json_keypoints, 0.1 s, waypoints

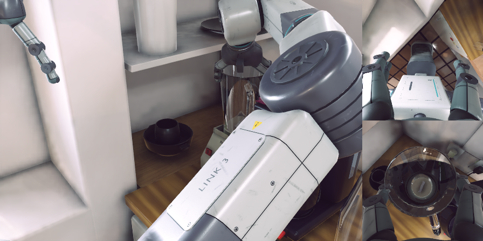R 747 -402 291, 62 -10 -77, -11 -99 4, 110, tips 0 -66 146, 12 64 149, -12 58 148. L 415 3 411, 0 0 -100, 0 -100 0, 126, tips 0 75 145, 12 -74 147, -12 -74 147. Camera -118 -376 611, 88 14 -46, 14 -99 -3
{"right": {"points": [672.1, -390.6, 383.9, 754.1, -337.3, 288.5, 740.1, -466.6, 293.2], "thumb": [0.0, -66.2, 145.9], "index": [11.5, 63.8, 148.5], "middle": [-11.5, 58.1, 147.7]}, "left": {"points": [414.9, 2.8, 531.4, 414.6, -70.0, 411.2, 414.6, 76.1, 411.5], "thumb": [0.0, 75.1, 145.4], "index": [11.5, -74.0, 146.6], "middle": [-11.5, -74.1, 146.5]}}

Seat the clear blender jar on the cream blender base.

{"right": {"points": [674.7, -391.9, 380.9, 755.8, -337.1, 284.7, 741.5, -469.3, 289.4], "thumb": [0.0, -66.3, 146.3], "index": [11.5, 65.8, 148.5], "middle": [-11.5, 59.2, 147.7]}, "left": {"points": [415.4, 2.8, 531.4, 415.1, -70.1, 411.3, 415.1, 76.0, 411.5]}}
